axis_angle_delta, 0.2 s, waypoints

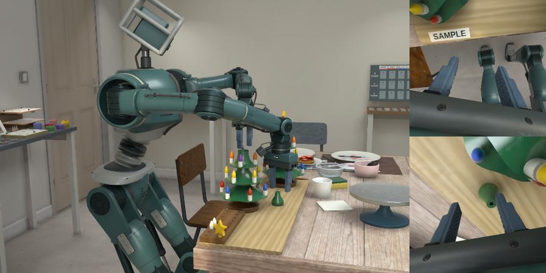R 530 -26 83, 0 0 -100, -89 46 0, 52. L 356 173 184, 0 0 -100, -33 -94 0, 55. Base. Camera 787 -1558 535, -32 93 -18, 95 32 -2

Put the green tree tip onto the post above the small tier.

right position: -0.1 0.0 -0.5; rotation: 0.00 0.00 -1.00 2.2
left position: 0.0 0.0 0.0
